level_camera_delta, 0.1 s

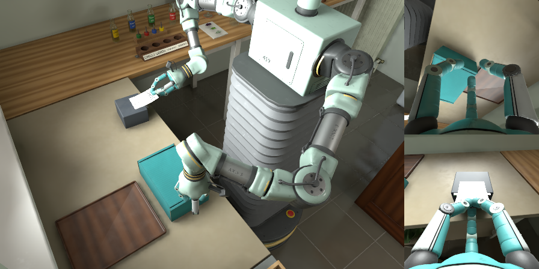R -188 888 1023, -82 35 -45, -26 47 84, 0, tips 0 -5 147, 6 4 147, -8 5 147. L -3 819 452, 0 100 -1, 7 -1 -100, 35, tips 0 26 147, 22 -13 147, -22 -13 146. Base. Camera 989, 2 75 66, 100 -2 0

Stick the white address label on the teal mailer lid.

R522466486498500503501t500508496i491494495m507495495 L499501500500500500501t500500500i500500500m500500500 B500500500
